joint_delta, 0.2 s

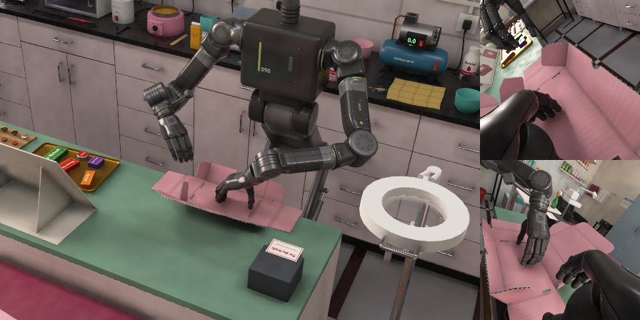R joints 14 32 -6 116 69 -73 -20, 421 -161 910, 7 35 -94, 65 70 31, 52, tips 15 13 125, 21 80 125, 4 81 125, -12 80 121, -28 82 109. L joints 54 28 -63 83 87 -68 -50, 450 45 817, -6 -1 -100, 4 100 -1, 79, tips 15 -1 125, 21 -97 125, 4 -94 124, -13 -97 121, -28 -97 106. Torso joints 306. Camera 1910 685 2005, -77 -34 -54, -43 90 5

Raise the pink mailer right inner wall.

R495521524457614491361501t501500500i500500500m499500500r500500500l500500500 L494499497492499502495504t501502500m500498500r500500500l500500500
